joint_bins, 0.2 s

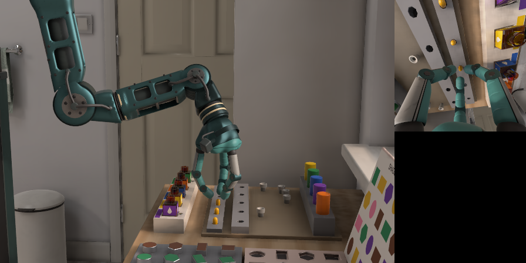R joints -11 2 105 -32 -82 -127, 432 10 48, 0 0 -100, -72 70 0, 19, tips 0 -18 152, 16 9 153, -15 9 152. Torso joints 704. Base. Camera 471 -1232 422, -7 98 -19, 100 7 0

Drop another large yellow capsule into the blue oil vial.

129 127 121 129 134 134 34 128 128 128 128 128 128 128 128 128 128 128 128 128
